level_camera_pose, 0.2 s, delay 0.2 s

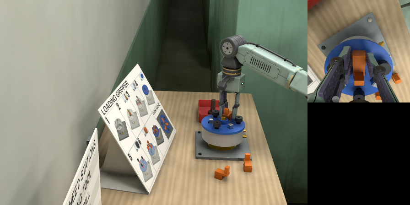R 270 676 1446, 1 100 0, 82 -1 -57, 28. Base. Camera 1656, 0 40 92, 100 0 0
R567669612501600500582499443028 B500500500

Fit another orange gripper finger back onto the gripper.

R567668612501600500582499443040
